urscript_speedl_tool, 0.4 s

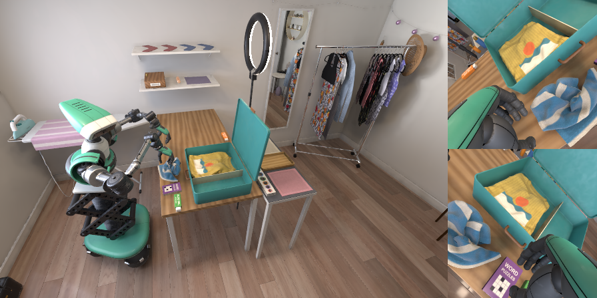R -379 886 1096, -21 97 -10, 87 23 43, 34, tips 15 22 124, 21 71 125, 4 71 125, -12 72 122, -28 73 109. L -449 887 1335, -23 97 -5, -95 -23 -20, 34, tips 15 -22 124, 21 -71 125, 4 -71 125, -13 -71 122, -27 -74 109. Base. Camera 1895, 1 58 82, 100 -2 0

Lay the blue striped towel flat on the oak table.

speedl(in_tool([0.000, 0.001, 0.000, 0.00, 0.00, 0.00]), a=5) # right
rq_move(165) # right
set_thumb([0.000, 0.000, 0.000]) # right
set_index([0.000, 0.000, 0.000]) # right
set_middle([0.000, 0.000, 0.000]) # right
set_ring([0.000, 0.000, 0.000]) # right
set_little([0.000, 0.000, 0.000]) # right
speedl(in_tool([0.000, -0.001, 0.000, 0.00, 0.00, 0.00]), a=5) # left
rq_move(165) # left
set_thumb([0.000, 0.000, 0.000]) # left
set_index([0.000, 0.000, 0.000]) # left
set_middle([0.000, 0.000, 0.000]) # left
set_ring([0.000, 0.000, 0.000]) # left
set_little([0.000, 0.000, 0.000]) # left
set_base([0.002, 0.000, 0.001])
